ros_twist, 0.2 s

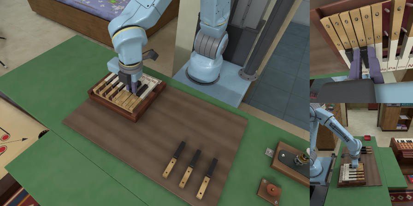R 461 -95 71, -1 -2 -100, 5 -100 2, 11. Camera 787 209 520, -54 -36 -76, -57 82 1

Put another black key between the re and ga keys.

twist: {linear: {x: 0.002, y: -0.002, z: -0.010}, angular: {x: 0.01, y: -0.05, z: 0.00}}
gripper: {position: 0.000}
